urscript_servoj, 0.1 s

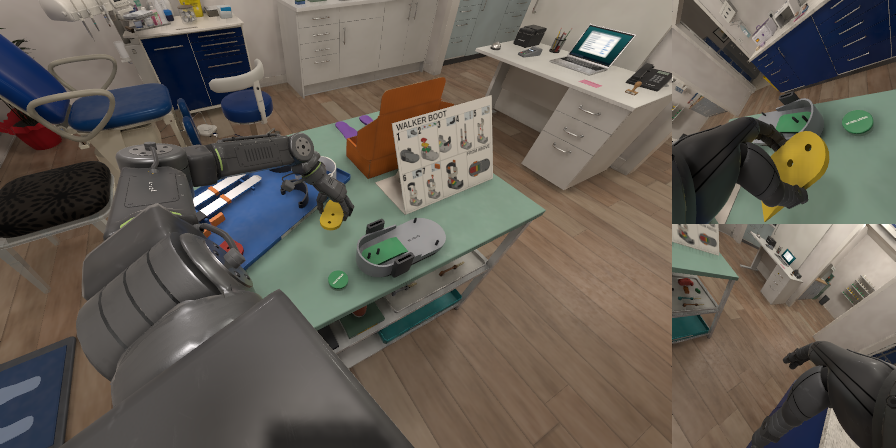R joints -51 74 65 120 78 -70 15, 407 -451 322, 0 0 -100, 100 2 0, 81, tips 13 -11 103, 20 89 104, 5 90 105, -9 33 55, -18 32 50. L joints 18 78 -33 84 116 -58 -73, 437 439 137, 0 0 -100, -52 86 0, 54, tips 13 -6 105, 19 -73 105, 5 -73 105, -8 -36 47, -18 -35 42. Torso joints 849. Base. Head 48 49. Camera 104 58 676, 44 49 -76, 74 -67 0
servoj([-0.8920, 1.2887, 1.1278, 2.0863, 1.3619, -1.2180, 0.2532]) # right
rq_move(0) # right
set_thumb([0.013, -0.011, 0.103]) # right
set_index([0.020, 0.089, 0.104]) # right
set_middle([0.005, 0.090, 0.105]) # right
set_ring([-0.009, 0.033, 0.055]) # right
set_little([-0.018, 0.032, 0.050]) # right
servoj([0.3068, 1.3534, -0.5759, 1.4726, 2.0264, -1.0159, -1.2777]) # left
rq_move(84) # left
set_thumb([0.013, -0.006, 0.105]) # left
set_index([0.019, -0.073, 0.105]) # left
set_middle([0.005, -0.073, 0.105]) # left
set_ring([-0.008, -0.036, 0.047]) # left
set_little([-0.018, -0.035, 0.042]) # left
set_torso([0.849])
set_base([0.000, 0.000, 0.0000])
set_head([0.8369, 0.8556])

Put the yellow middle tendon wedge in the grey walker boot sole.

servoj([-0.8915, 1.2873, 1.1287, 2.0859, 1.3634, -1.2185, 0.2515]) # right
set_thumb([0.013, -0.010, 0.103]) # right
servoj([0.5708, 1.1075, -0.6868, 1.3980, 1.8442, -1.3134, -1.4312]) # left
rq_move(132) # left
set_thumb([0.015, -0.037, 0.099]) # left
set_index([0.018, -0.056, 0.103]) # left
set_middle([0.005, -0.059, 0.103]) # left
set_ring([-0.008, -0.035, 0.048]) # left
set_little([-0.018, -0.034, 0.043]) # left
set_base([0.000, 0.000, -0.0002])
set_head([0.8347, 0.8554])
